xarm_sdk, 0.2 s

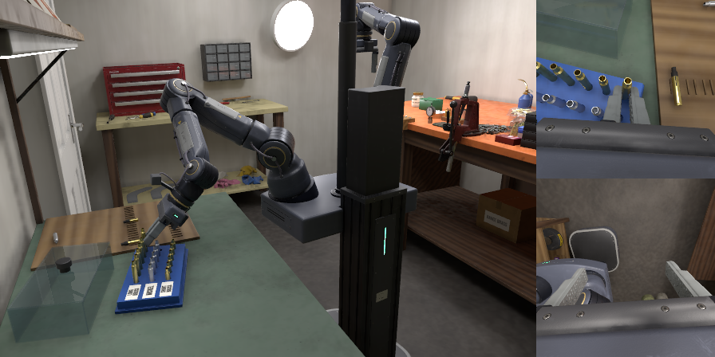R 302 -347 408, 0 0 -100, 0 -100 0, 110. L -27 646 60, 14 68 -72, 98 -20 0, 10. Base. Camera -1065 839 547, 84 -45 -31, -48 -87 -4
right.set_servo_cartesian([302.1, -346.6, 407.9, 180.0, 0.1, 0.0])
right.set_gripper_position(850)
left.set_servo_cartesian([-27.1, 646.4, 60.0, -179.8, -44.0, 78.4])
left.set_gripper_position(78)
base.move(0.0, 0.0, 0.0)

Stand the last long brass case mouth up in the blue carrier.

right.set_servo_cartesian([302.0, -346.6, 407.9, 180.0, 0.1, 0.0])
left.set_servo_cartesian([-27.2, 646.0, 54.4, -179.8, -44.0, 78.5])
left.set_gripper_position(0)
